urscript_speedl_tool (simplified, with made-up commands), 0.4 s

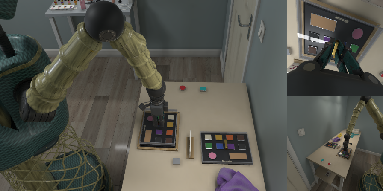R -25 1071 915, 0 100 0, 14 0 99, 12. Base. Camera 1136, -6 69 72, 100 9 0

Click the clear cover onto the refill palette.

speedl(in_tool([-0.001, -0.001, 0.034, 0.00, -0.02, -0.02]), a=5)
rq_move(240)
set_base([0.000, 0.000, 0.000])
